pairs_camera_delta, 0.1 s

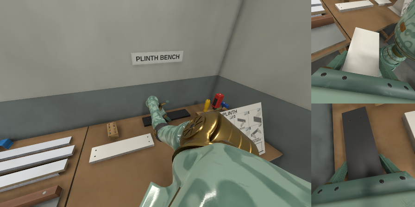R 95 107 863, 58 56 59, 31 52 -80, 89. L -328 464 110, 34 17 92, 89 24 -38, 90. Base. Head -63 33. Camera 578, 0 -84 -55

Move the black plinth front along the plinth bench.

R: position x=+0 y=-1 z=+0 rotation rx=-0.1 ry=-0.1 rz=+0.0 grip=-10 | L: position x=+0 y=+0 z=+0 rotation rx=+0.1 ry=+0.0 rz=+0.1 grip=-10 | base forward=+0 left=+0 turn_left=+0.0 | head pan=+0.1 tilt=+0.0
